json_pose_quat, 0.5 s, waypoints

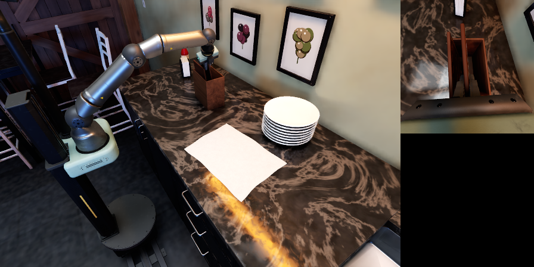R 750 49 256, 18 44 -88, 98 -8 17, 9. Base. Camera 172 -1011 801, 32 69 -65, 88 -48 -7
{"arm": {"position": [0.750, 0.049, 0.256], "rotation": [0.097, -0.700, -0.672, -0.224], "gripper": 0.009}, "base": [0.000, 0.000, 0.000]}

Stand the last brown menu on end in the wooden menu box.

{"arm": {"position": [0.754, 0.047, 0.233], "rotation": [0.104, -0.700, -0.670, -0.223], "gripper": 0.000}}
